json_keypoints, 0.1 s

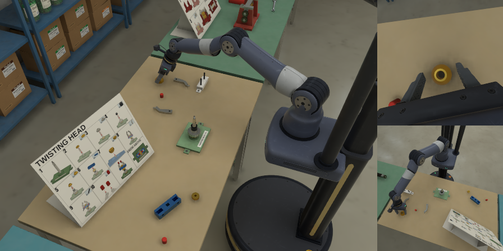R 787 -190 29, 45 10 -88, 21 -98 -1, 68. Base. Camera 152 1077 1152, 24 -64 -73, -94 -35 0
{"arm": {"points": [732.2, -202.6, 135.5, 777.7, -147.5, 29.6, 795.9, -233.2, 29.1]}, "base": [0.0, 0.0, 0.000]}

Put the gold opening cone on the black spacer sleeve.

{"arm": {"points": [731.2, -202.3, 121.9, 776.8, -147.2, 16.1, 795.1, -232.9, 15.6]}, "base": [0.0, 0.2, 0.000]}
